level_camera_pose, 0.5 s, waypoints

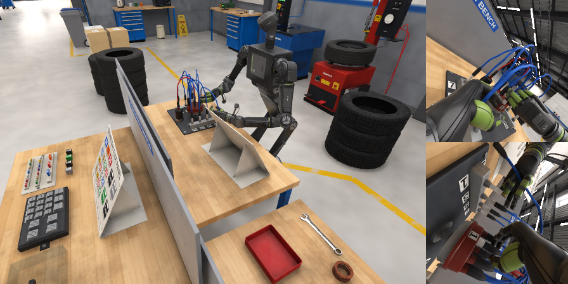R -86 728 1516, -99 10 -8, 8 -3 -100, 18, tips 15 30 124, 24 63 125, 7 63 125, -10 40 66, -21 39 59. L 9 754 1429, -30 3 95, 95 9 29, 18, tips 15 -30 124, 24 -63 125, 7 -63 126, -10 -40 66, -22 -39 60. Base. Camera 1708, 0 59 81, 100 0 0
R479682629401510492508497400018t500500500i500500500m500500500r500500500l500500500 L502688607470503595595509529018t500500500i500500500m500500500r500500500l500500500 B500500500

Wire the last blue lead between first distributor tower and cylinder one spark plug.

Rl500500501 L503688607470503595595509529018
